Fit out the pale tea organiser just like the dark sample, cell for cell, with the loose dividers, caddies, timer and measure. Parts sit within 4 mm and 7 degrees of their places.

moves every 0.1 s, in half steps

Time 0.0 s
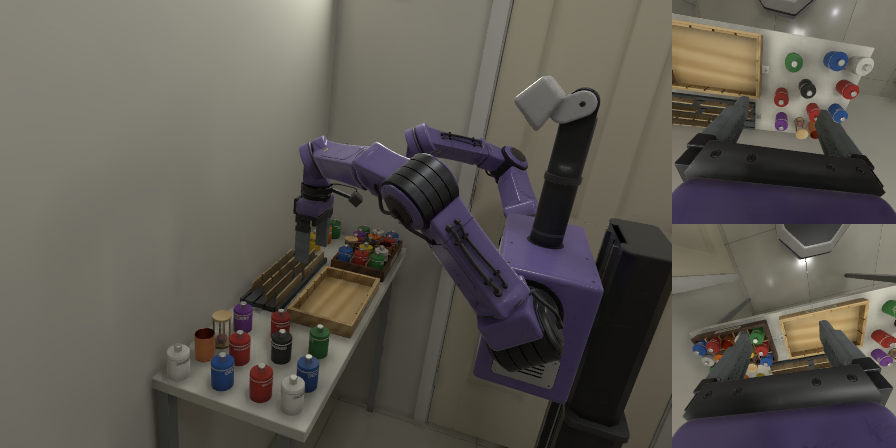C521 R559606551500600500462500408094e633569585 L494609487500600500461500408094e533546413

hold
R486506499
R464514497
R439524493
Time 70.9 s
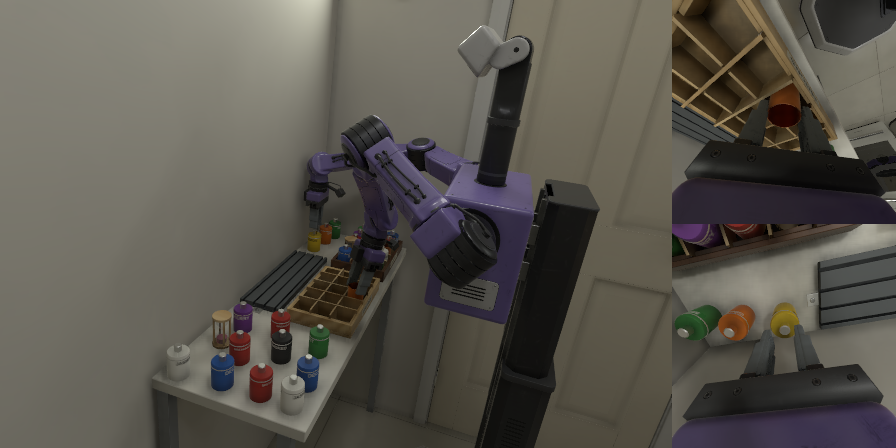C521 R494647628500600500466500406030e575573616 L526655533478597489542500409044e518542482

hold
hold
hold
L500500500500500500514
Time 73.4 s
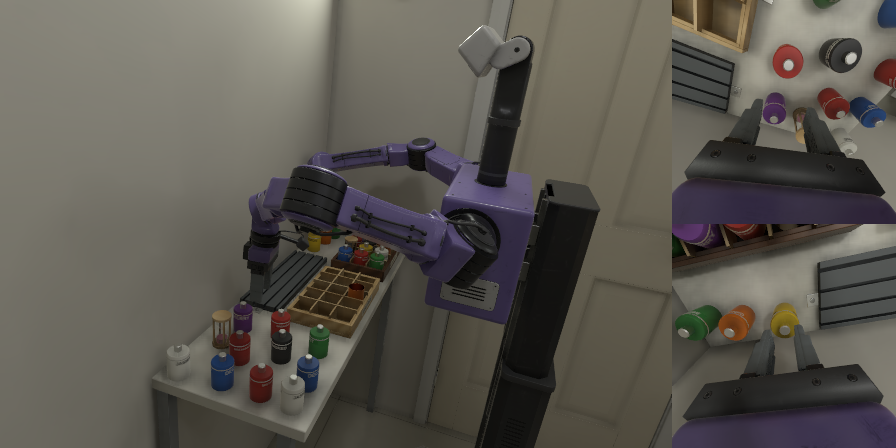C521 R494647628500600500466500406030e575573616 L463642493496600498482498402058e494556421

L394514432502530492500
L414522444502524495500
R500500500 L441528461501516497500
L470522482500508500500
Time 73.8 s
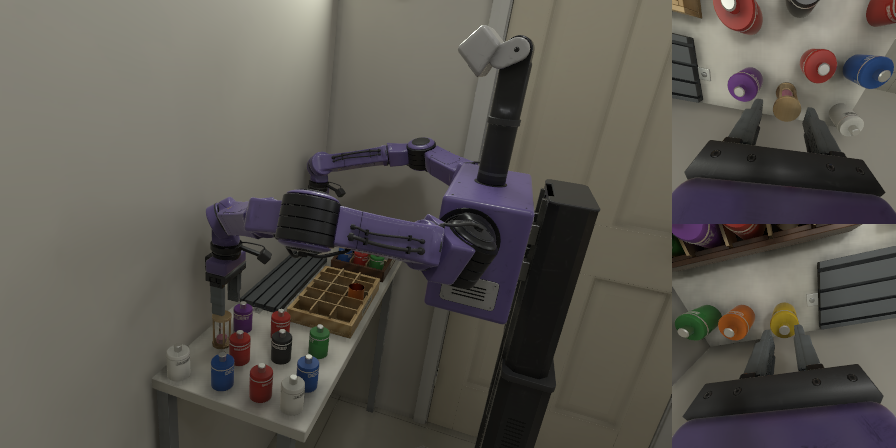C521 R494647628500600500466500406030e575573616 L446645482500600500467500405058e493563417

L488510495
hold
hold
hold
hold
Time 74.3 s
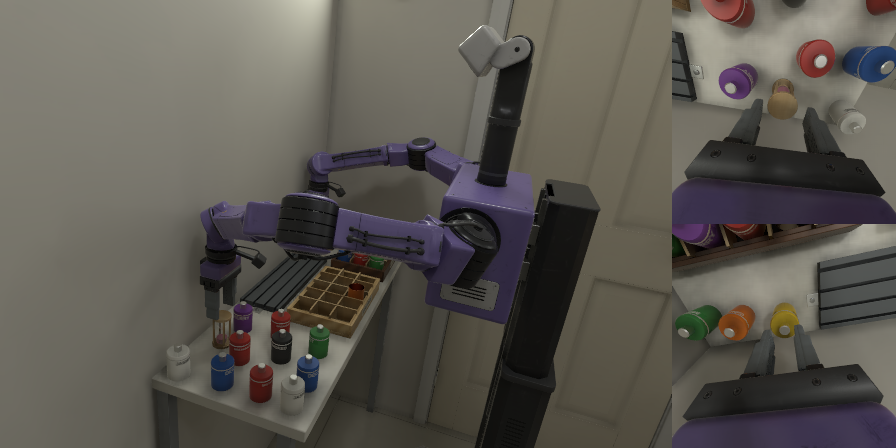C521 R494647628500600500466500406030e575573616 L445647481500600500466500406058e492564418

hold
L502524504
L502544504
L502542504
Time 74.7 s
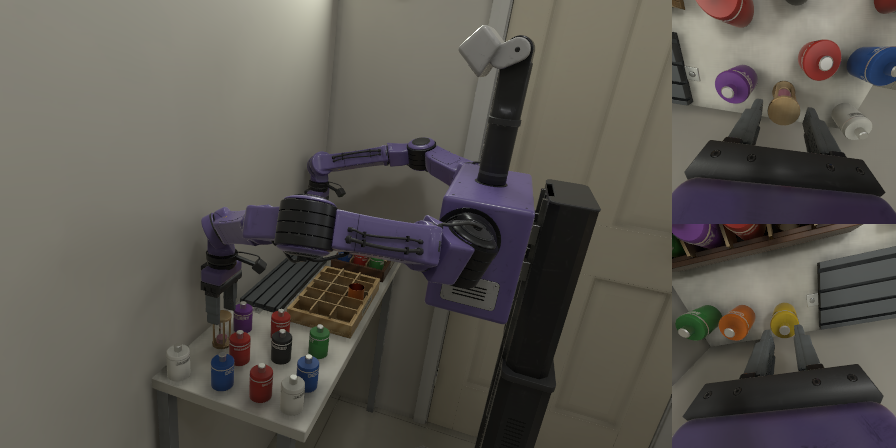C521 R494647628500600500466500406030e575573616 L445651482500600500466500406058e492565419

L501522502
hold
L502500499
hold
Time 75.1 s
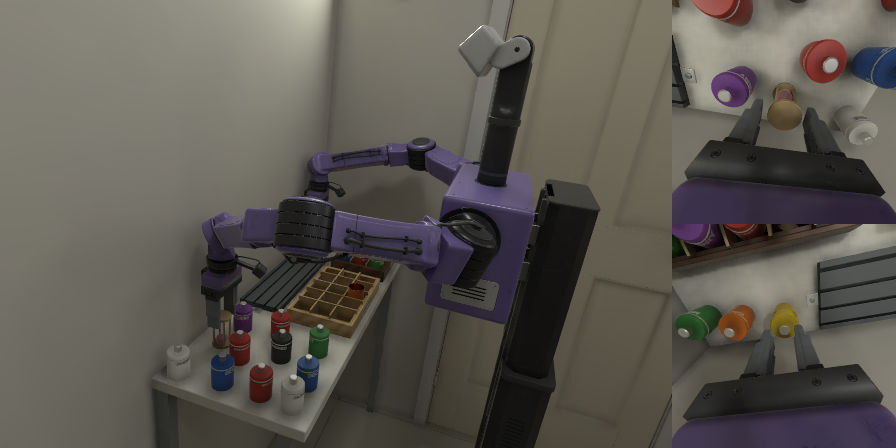C521 R494647628500600500466500406030e575573616 L445653482500600500466500406058e491566420

L499500498502500499479
hold
L500500500
hold
L500496500
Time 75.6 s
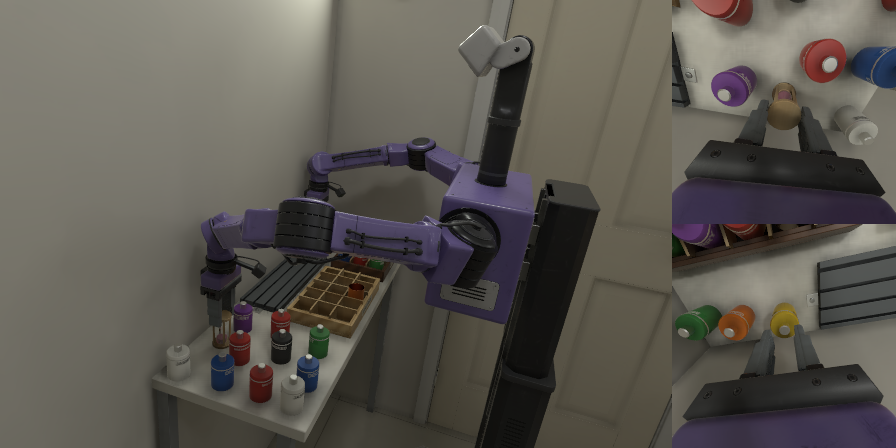C521 R494647628500600500466500406030e575573616 L445653482500600501466501406043e491567419

L500472500500500500490e503492494
L503442501e506480490
L509412509e510464490
L518400517e512456493
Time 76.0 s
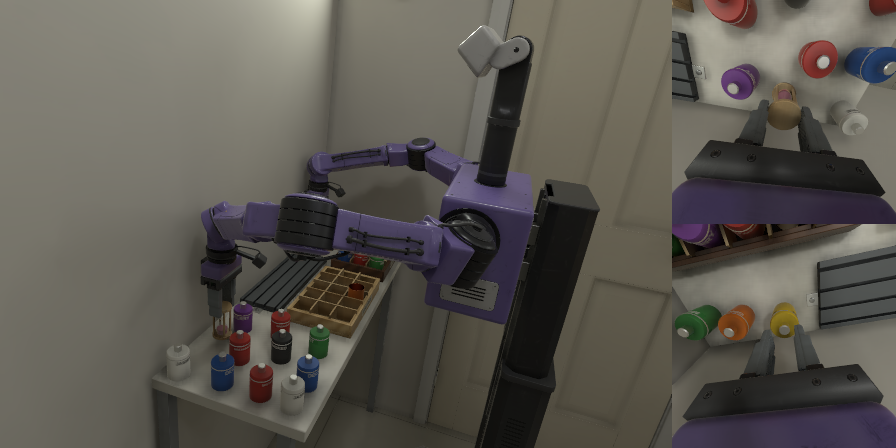C521 R494647628500600500466500406030e575573616 L445645482500600501466501406043e493563417

L537404535e513452502
L554418551e511454512
L571444566e507460526
L583470576e504468537
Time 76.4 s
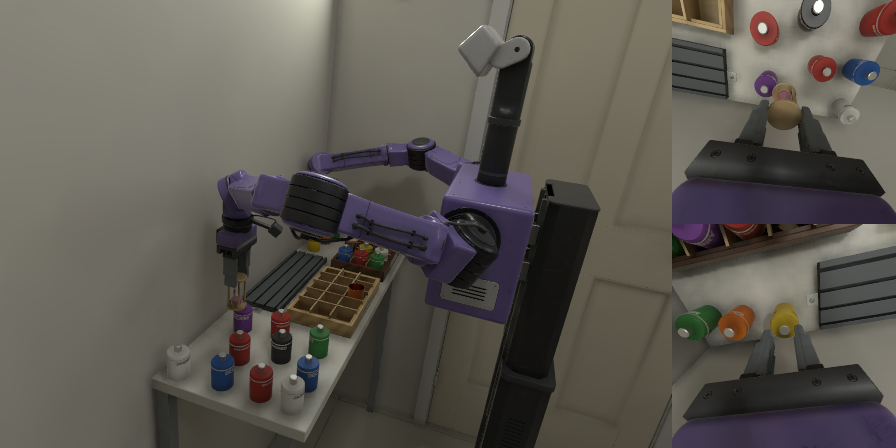C521 R494647628500600500466500406030e575573616 L454629490500600501466501406043e495555419

L589494582e499476546
L592508583e499480553
L592516583e497486558
L592518583e498490564
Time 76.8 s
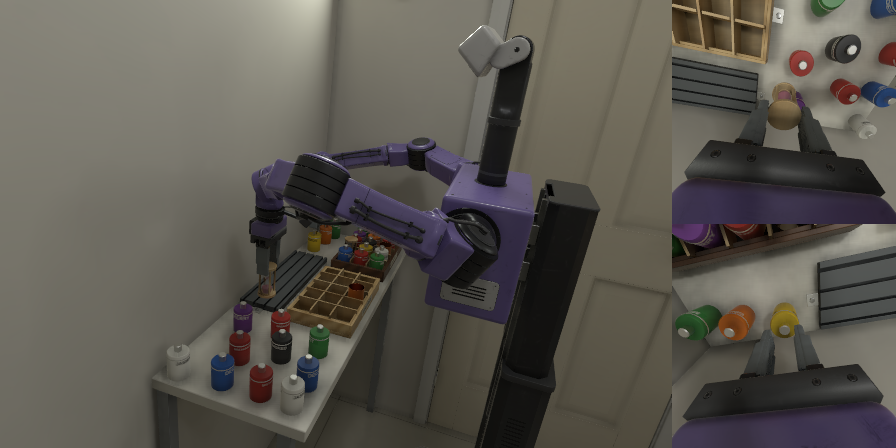C521 R494647628500600500466500406030e575573616 L470630505500600500466500406043e495551428

L592518583e500492568
L592518583e504492575
L590518584e507494580
L585520579e509498581
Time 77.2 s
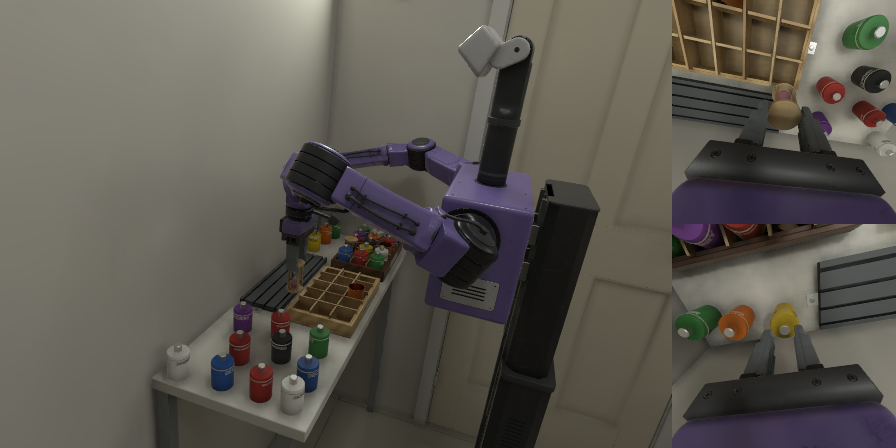C521 R494647628500600500466500406030e575573616 L487633520500600500466500406043e495549442

L567526562e508504566
L547530541e505510547
L522522520e500512525
L508510507
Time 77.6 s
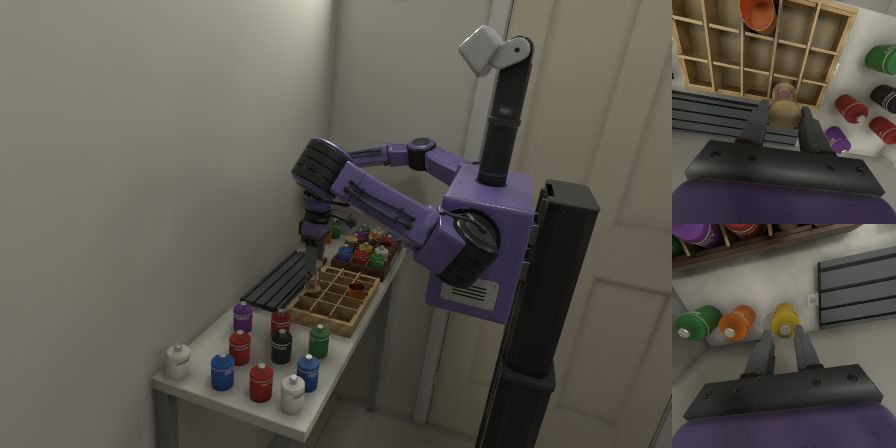C521 R494647628500600500466500406030e575573616 L496638529500600500466500406043e496550451

hold
hold
hold
L500500500
hold
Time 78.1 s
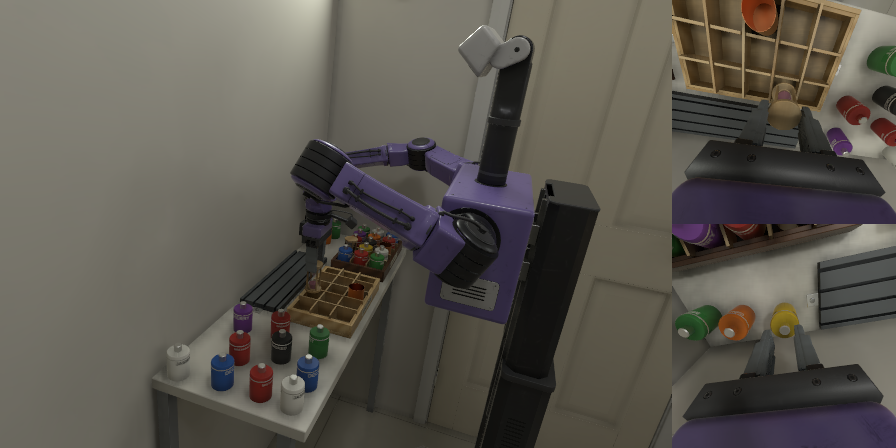C521 R494647628500600500466500406030e575573616 L497638529500600501466501406043e496551451

hold
L500526500498500501500
L500552500
L502570499
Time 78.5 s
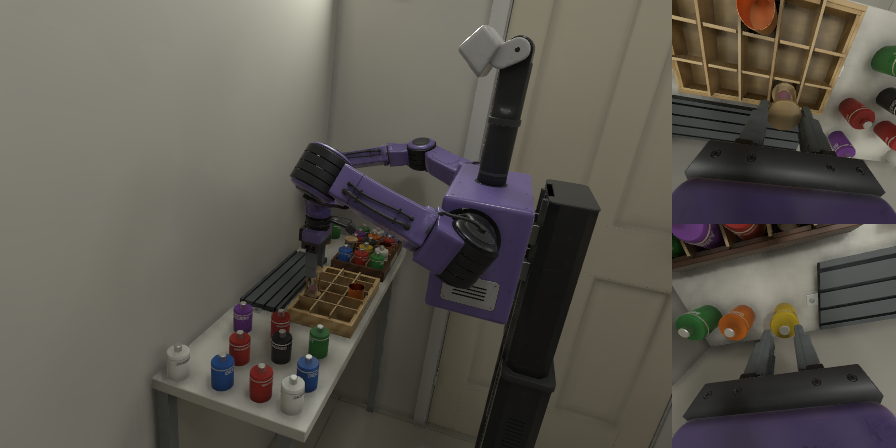C521 R494647628500600500466500406030e575573616 L496644529500600500466500406043e496552453

L502566499e490538515
L502544499500502500500e493526508
Le496512502
hold
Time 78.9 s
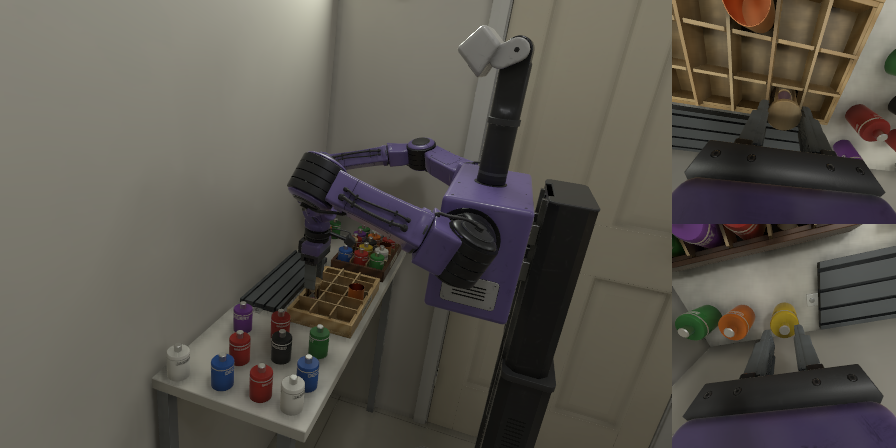C521 R494647628500600500466500406030e575573616 L497651529500600500465500406043e495557455

hold
hold
R499526498 L500502500500500500514
R499546498500502500500 L500496500
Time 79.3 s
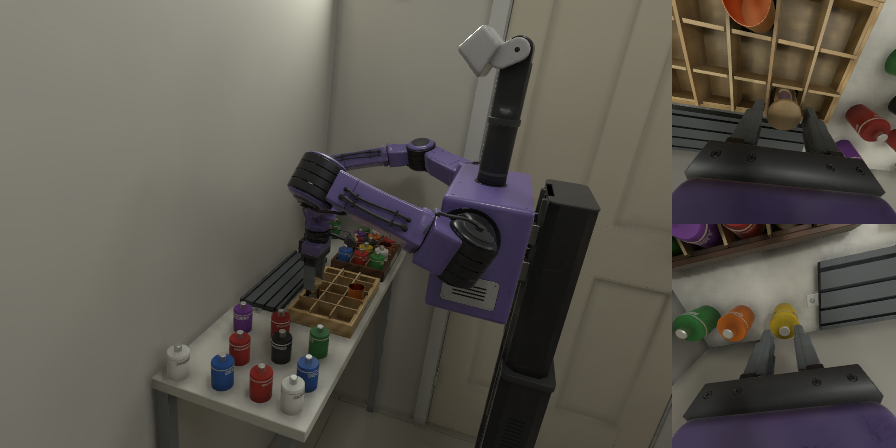C521 R494649628500600500466500406030e575573616 L497651529500600500465500406057e495557455

R501544497 L500472500
R500522500500500500479 L500442496
L500420475e507456458
R501494497 L501416447500500500473e505456432
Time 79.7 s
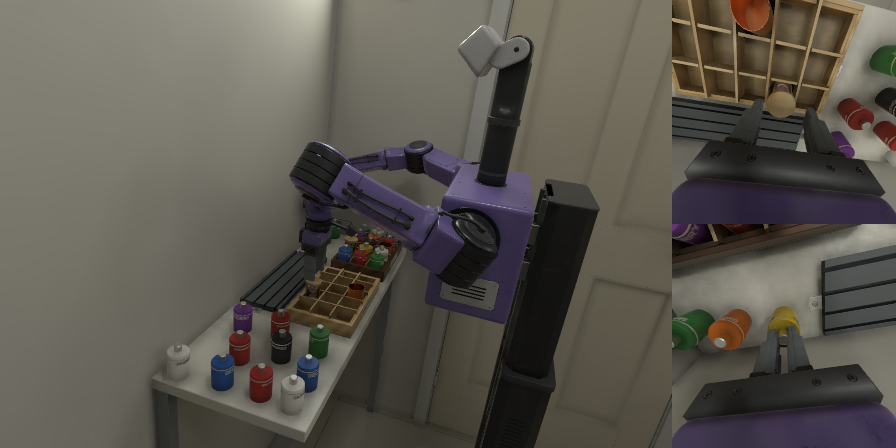C521 R494653628500600500466500406015e574575616 L497641527499600500465500406057e496552452

R502470487 L500442414e501466409
R504444473 L501478391e501478395
R508436439 L502506376e502492385
R514444407 L503518374e507502385
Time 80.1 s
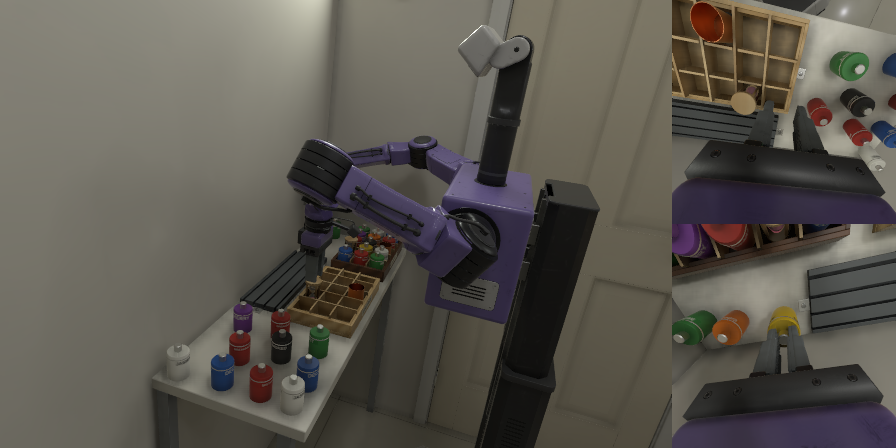C521 R495645621500600500466500406015e576571616 L497637508499600501465500406030e496547434

R517454382 L502522372e513510384
R519460374e512474501 L500522373e520516380
R520464372e503476496 L500522373e530524378
R520466372e496474493 L503524374e540534375
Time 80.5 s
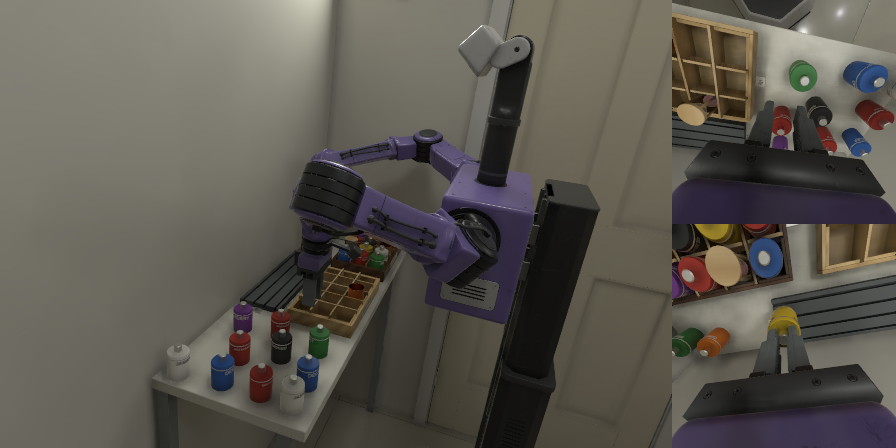C521 R498638599500600501466500406015e579566617 L496640485500600501465500406030e499550411

R518466372e486470487 L503524374e551544371
R518464372e479468482 L503522374e565558370
R519464370e474466477 L503522374e580576369
R519464370e470464473 L503522378e594598375
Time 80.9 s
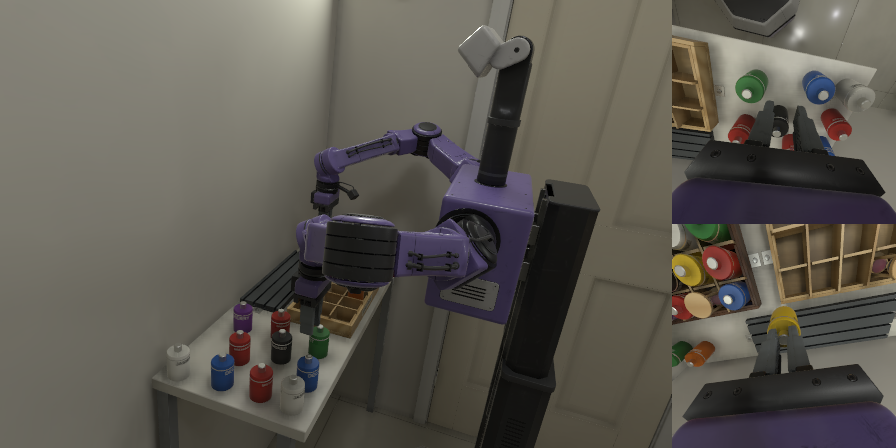C521 R502631576500600501466501406015e576560614 L497644463500600501465501406030e511560387

R520466372e464462467 L503518399e590606400
R518466372e459460461 L504516423
R519466374e456460455 L503510455
R519466374e455460449 L500506479
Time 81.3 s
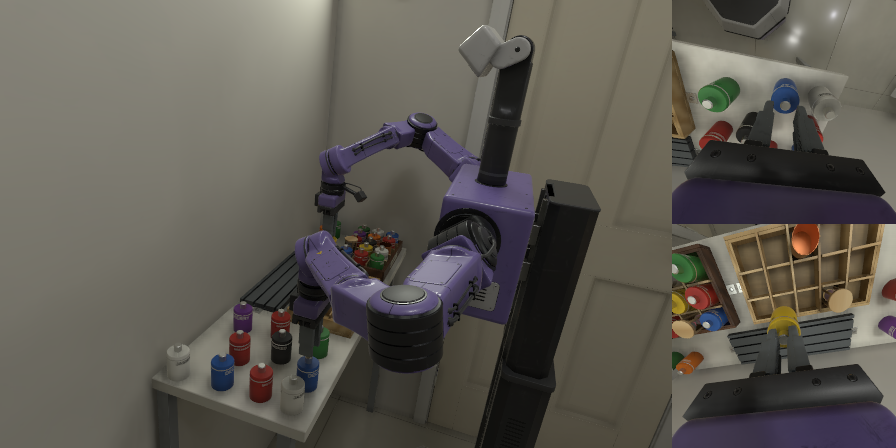C521 R505625553500600501466501406015e569553607 L497647450500600501465501406030e526578372

R517466375e454460443 L499502494
R518472377e454464439
R516492385e454474439
R515522401e452492444
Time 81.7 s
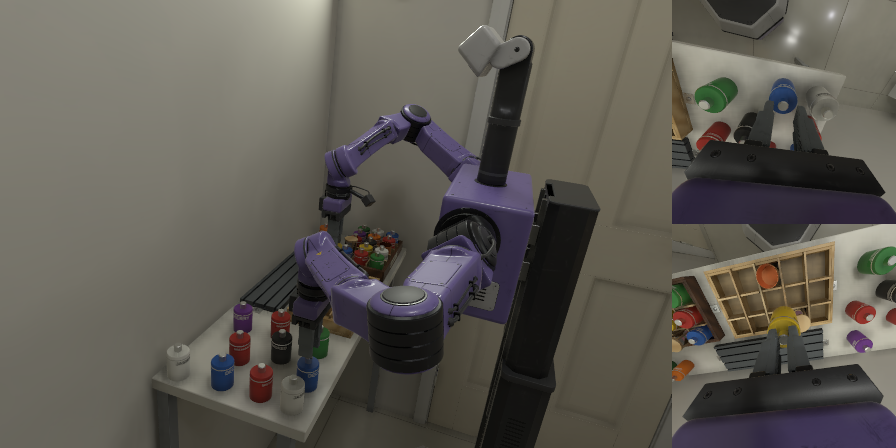C521 R508622531500600501466501406015e560546596 L497647450500600500465500406030e526578372

R510554434e457514462
R504576466e465532480
R501580488e474538494
R501570497e481534499
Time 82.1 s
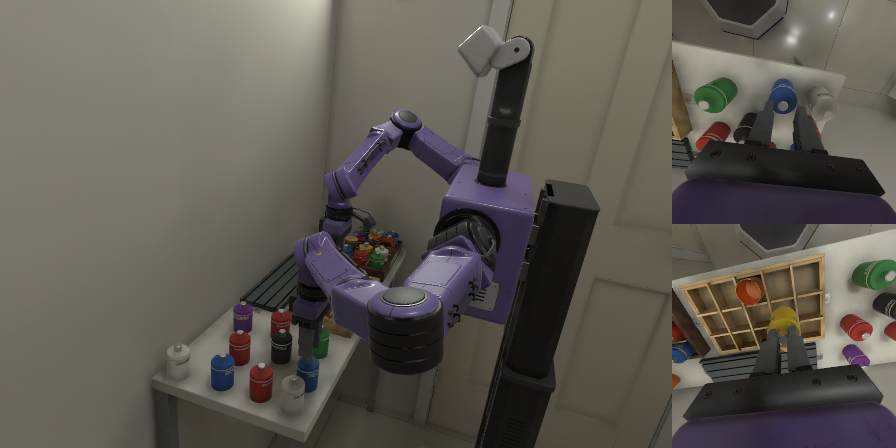C521 R509634525501600500466500406015e553550590 L497647450500600500465500406030e526579372

R501544502
hold
R500504500
hold
hold
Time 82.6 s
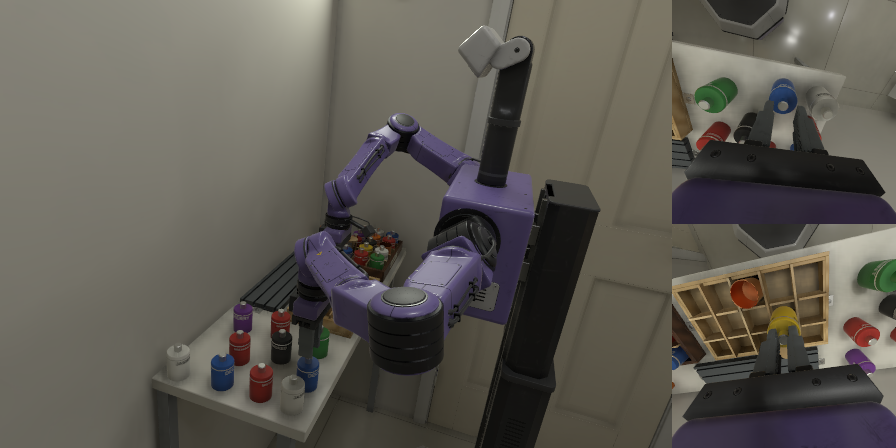C521 R509638525500600500466500406015e551553590 L497647450500600500465500406030e526579372

hold
hold
R501526502
R501552502
R501570502e480540497
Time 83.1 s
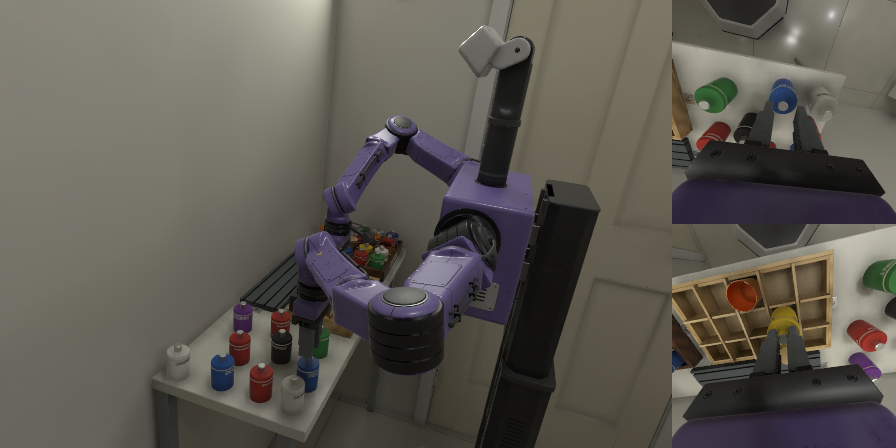C521 R509644525500600500466500406015e550554590 L497647450500600500465500406030e526579372

R500566500
R500544500
hold
hold
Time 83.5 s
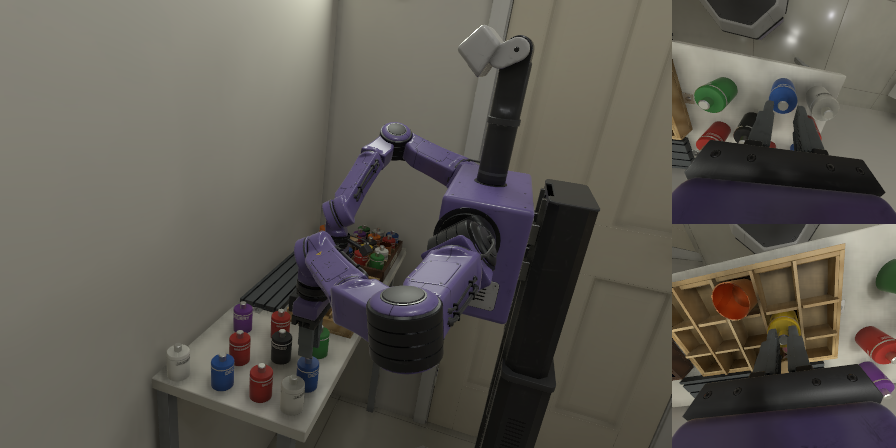C521 R509651525500600500466500406015e548560589 L497647450500600500465500406030e526578372

hold
hold
R500500500500500500515 L501524502
R500494500 L504546503502498499500
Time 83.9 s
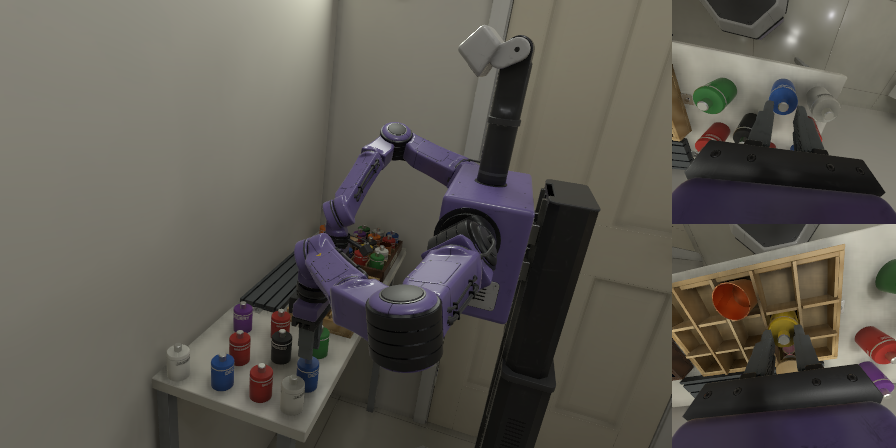C521 R509651525500600500466500406030e548560589 L497649450500600500466500406030e526578372

R499470503 L504542503
R499442512 L501522502500500500479
R499426541e542464537 L500504500
R498430573e557476556 L500494500
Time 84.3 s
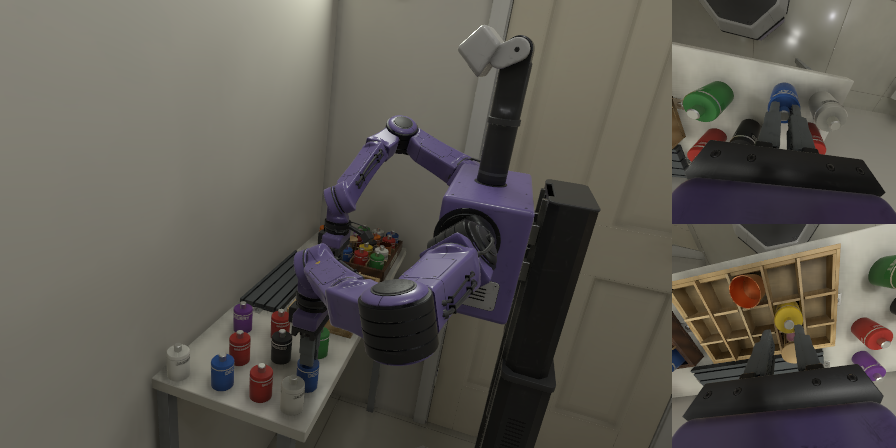C521 R509641529500600500466500406030e551555592 L497653450500600500466500406015e524577373

R497458606e565498572 L502468504
R495486623e568510573 L503436510
R495506632e568520568 L509410525
R495512632e567524562 L515400544
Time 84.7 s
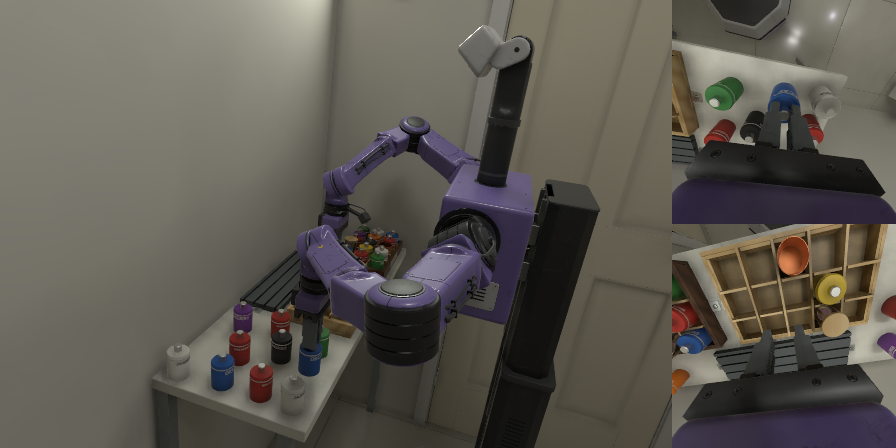C521 R508638550500600500466499406030e564556605 L498642453500600500466500406015e525576373

R495512632e566528556 L524412571
R496514633e564528548 L533434596
R494512634e560526541 L541462616
R494512633e557528535 L544482626
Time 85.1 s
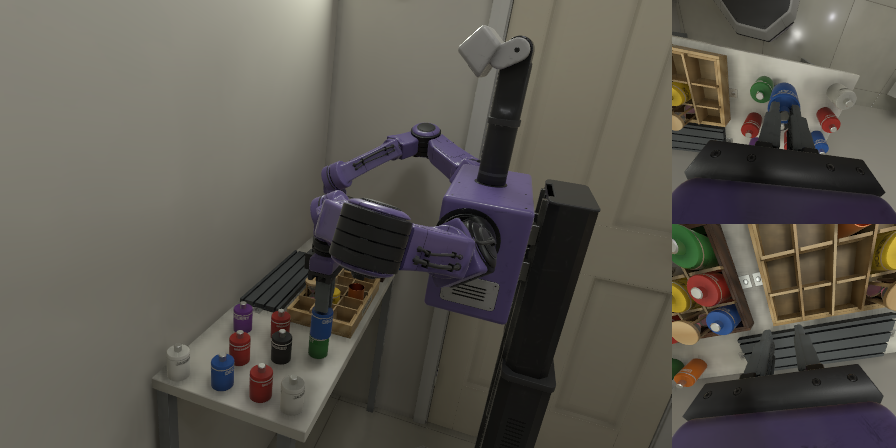C521 R507640574500600500466500406030e575561614 L504631469500600499466499406015e514555387

R494512630 L547492631
R494512630 L549498630e448436650
R494510630 L549498630e459454649
R495510632 L549498630e472468647
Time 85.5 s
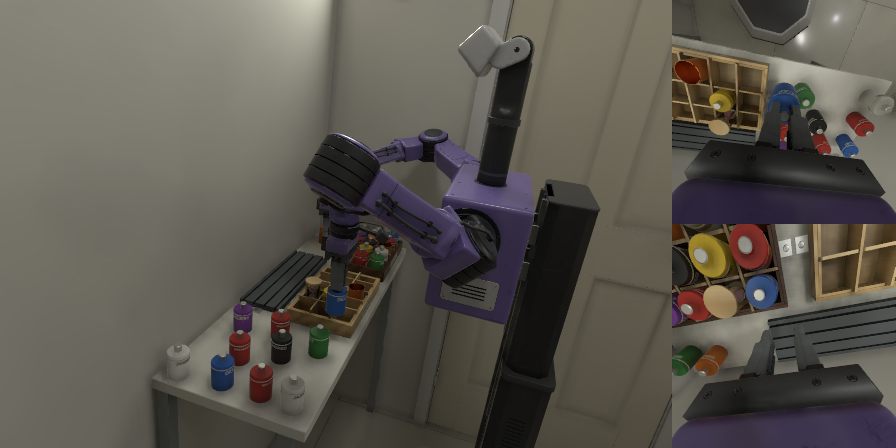C521 R506643598500600500466500406030e584565618 L512630492500600499466499406015e503541414

R496512629 L547498631e484478644
R494510630 L549498630e494486642
R494510630 L549500630e503496637
R494510630 L549498630e512502634
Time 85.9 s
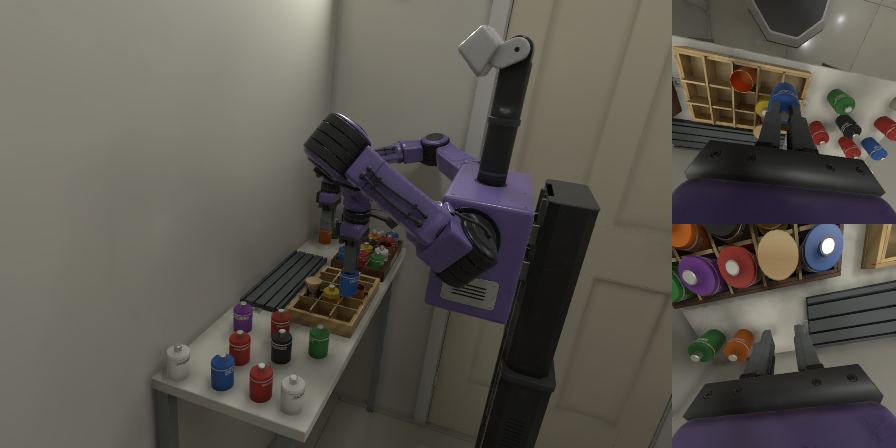C521 R505645622500600499466500406030e586569620 L520630516500600499466499406015e502537440

R494510630 L549500630e520510627
R494510625 L549498630e527516624
R496508607 L549498630e533522618
R495506580 L548500629e540528614
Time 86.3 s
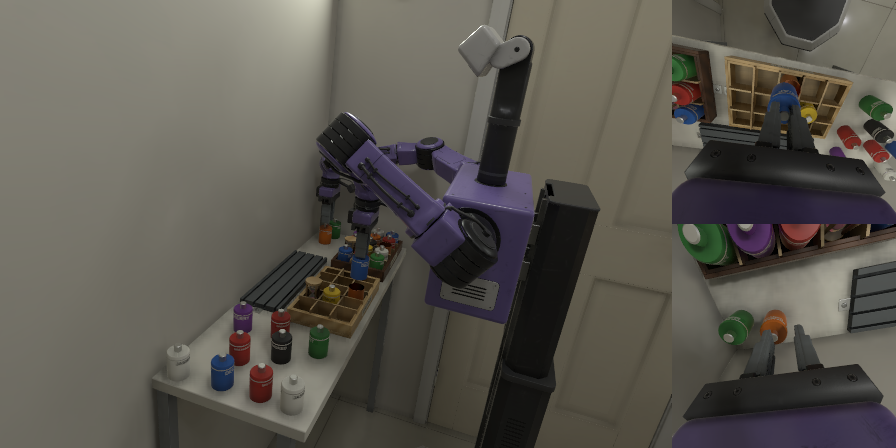C521 R504646643501600499466499406030e583572619 L529630539500600499466499406015e506540463

R495502546 L545510623e544536608
L541524612e545544596
L531540579e532544573
R500500500 L519552544e518540547
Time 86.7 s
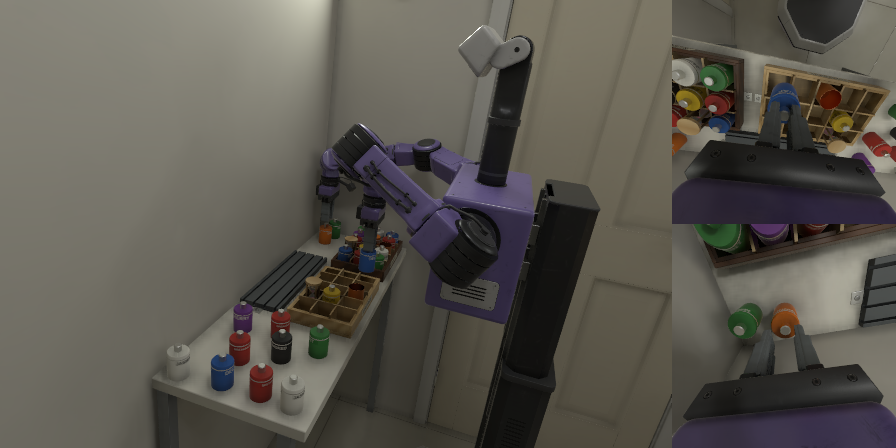C521 R504647647500600500466500406030e581573618 L535634557500600499466499406015e514547481

L508540519
hold
hold
hold
hold
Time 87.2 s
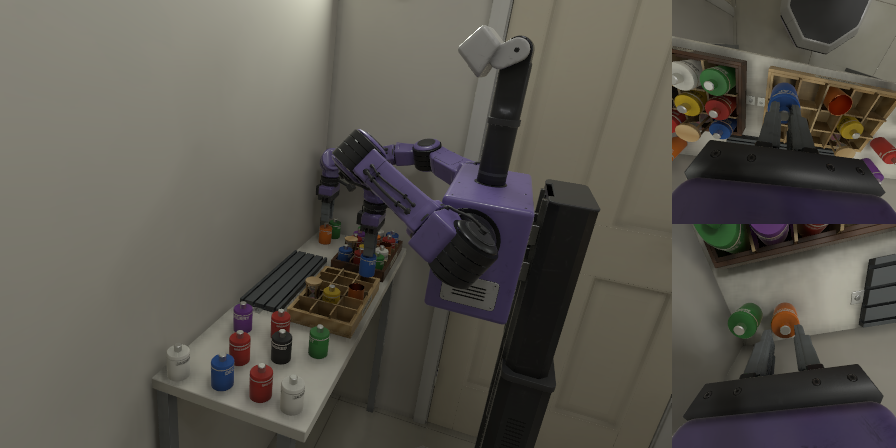C521 R504647647500600500466500406030e581573618 L536638558500600500466500406015e515550484

hold
hold
L499528498
L501554497
L502570499e498536517
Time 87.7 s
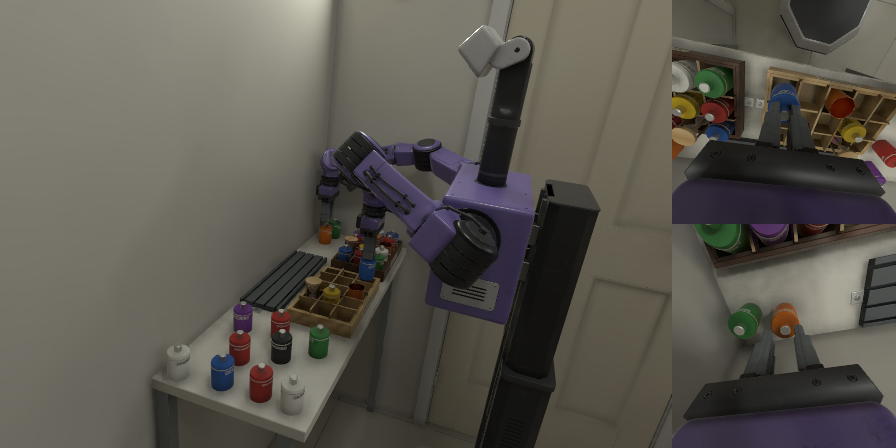C521 R504647647500600500466500406030e581573618 L536643558500600500466500406015e515552485

L502566499e491542514
L500544500e490534507
hold
hold
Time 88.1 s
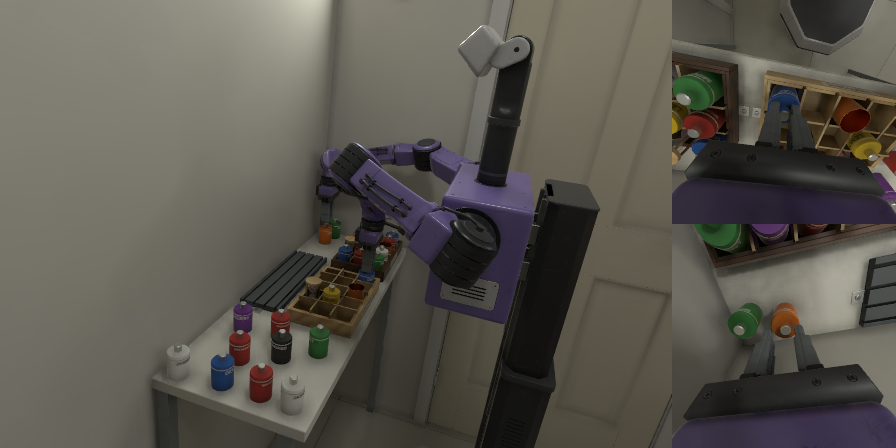C521 R504647647500600500466500406030e581573618 L536651558500600500466500406015e514558487

hold
hold
R499524498 L500502500500500500515
R500544496 L500496500
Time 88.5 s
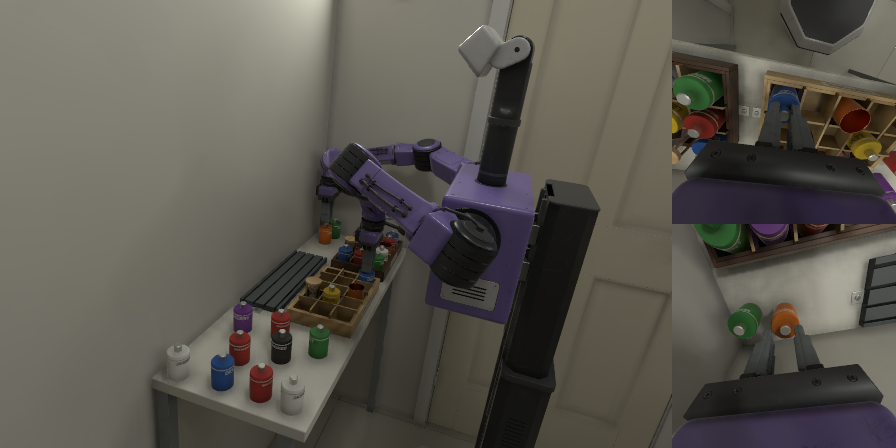C521 R504648647500600500466500406030e581574618 L536651558500600500466500406027e514558487

R500544496 L498470496
R499522498501500502479 L489440492
L465426473e478458455
R501492497 L439432453e463462436
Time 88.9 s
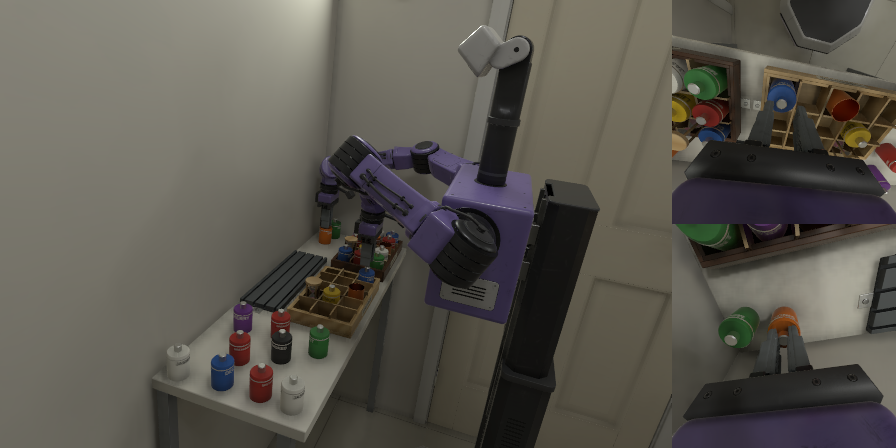C521 R504653647500600500466500406015e580575618 L534643557500600500466500406030e512553483

R500466496 L412460433e450476423
R498434492 L399488425e447488417
R502408478 L393508419e448502419
R506396460 L393514419e453506416
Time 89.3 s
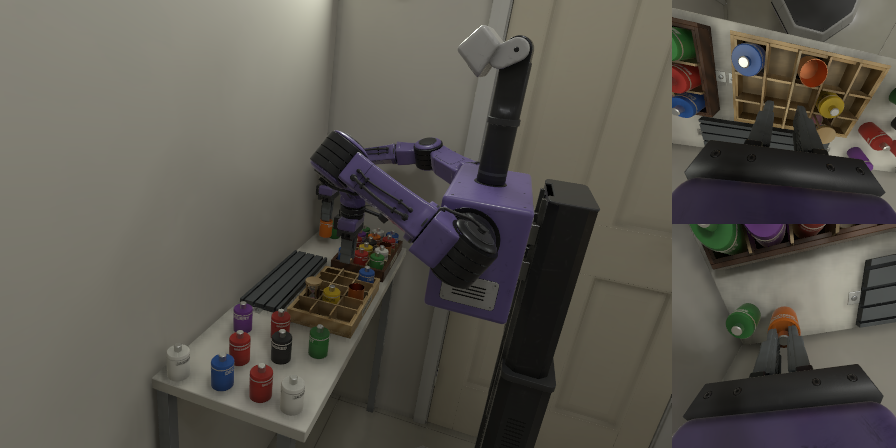C521 R504644645499600501466500406015e582572619 L517639544500600501466501406030e503550468

R512402433 L393514419e459510418
R515418408 L393514419e465510417
R517446387 L391514420e468516419
R519470374 L394514420e474520421
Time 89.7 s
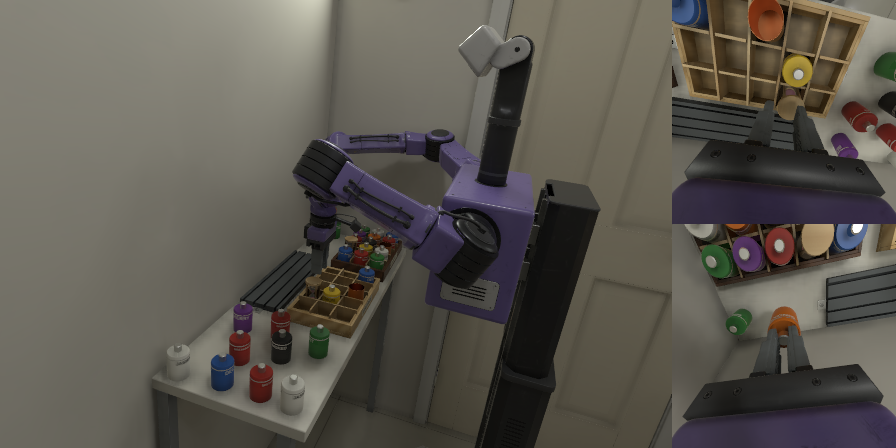C521 R506629631499600501466501406015e590565620 L497641530500600501466501406030e496552453

R522488366 L392514421e478522425
R522496363 L392512421e483522430
R522498363 L394512420e487522432
R521498364 L394514420e489524438
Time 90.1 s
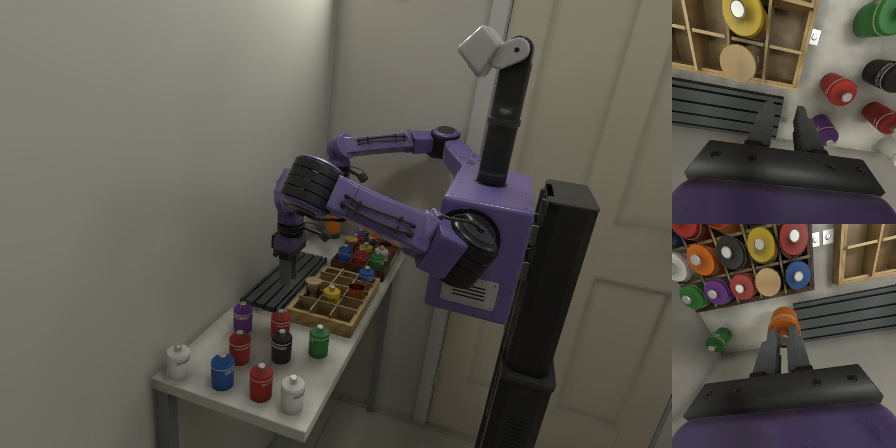C521 R510627607499600501466501406015e593562620 L478644516500600501466501406030e492556439

R520498363 L394514420e491526446
R520498363 L395514422e493526454
R522498363 L412512433e496522463
R522498363497500499500 L432508448e498518474
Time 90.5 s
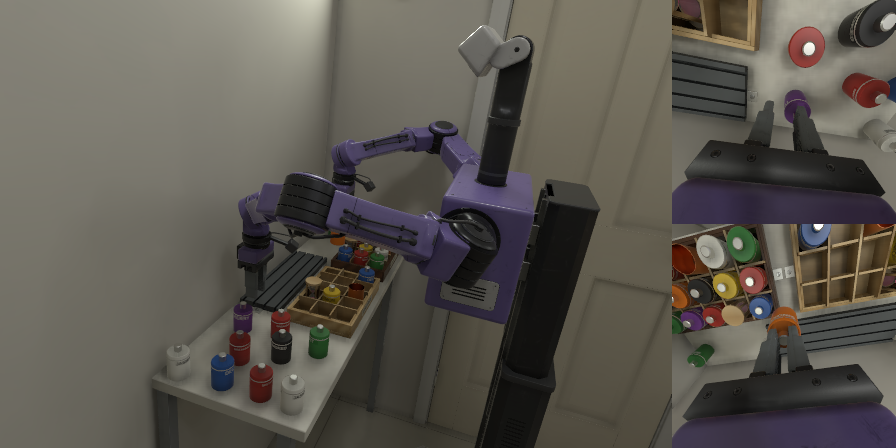C521 R513627583499600501466501406015e589558618 L459646502501600500466501406030e491561430

R522498363 L462504471e498512488
R522502366 L483500489
R519522379e437482466
R516544398e437498470
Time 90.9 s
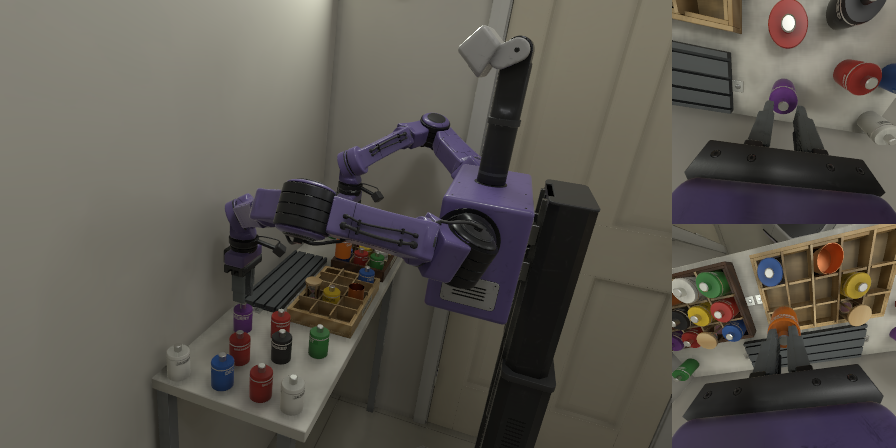C521 R517628559500600501466501406015e579552612 L454647498500600500466500406030e491562428

R511560431e448512480
R507562462e461522487
R504544486
R503522496
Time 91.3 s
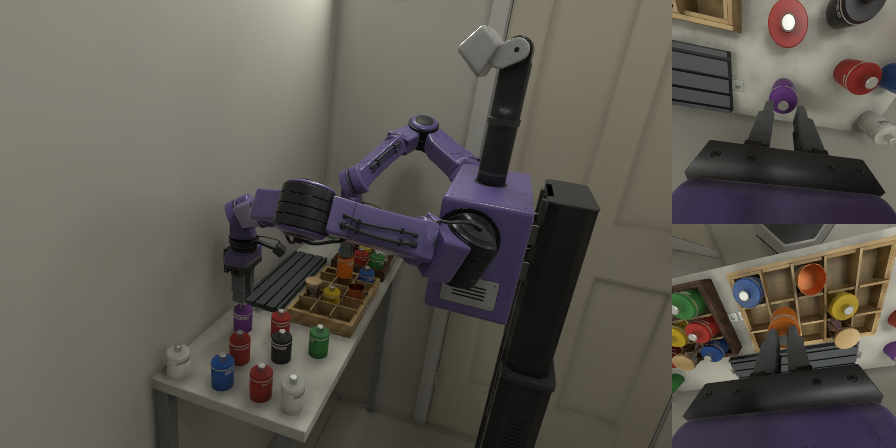C521 R518638550500600500466500406015e571555609 L454647498500600500466500406030e491562428

hold
hold
hold
hold
hold
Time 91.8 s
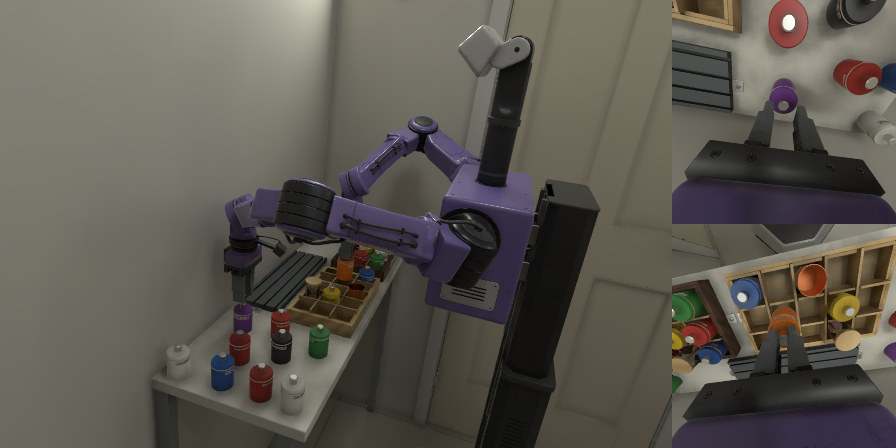C521 R518638550500600500466500406015e571555610 L454647498500600500466500406030e491562429

R500526500
R500552500
R500570500
R500566500e478536496
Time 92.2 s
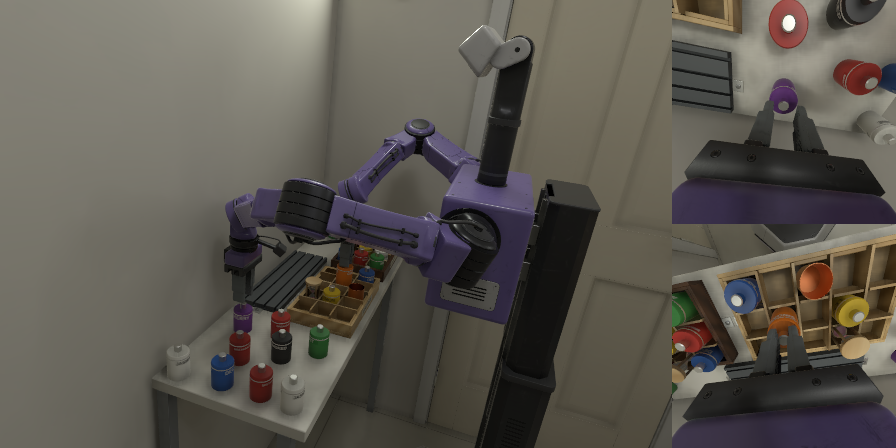C521 R518646550500600500466500406015e568558609 L454647498500600500466500406030e491562429

R502544499500500500500
R502520499
hold
hold
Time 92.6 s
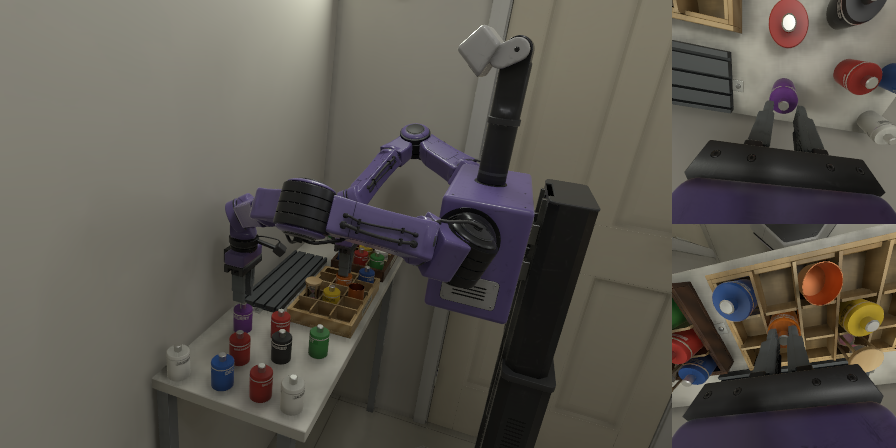C521 R518652550500600500466500406015e567562609 L454647498500600500466500406030e491562429

hold
R500500500500500500515 L500526500
R500494500 L503546501
R499470503 L503544501
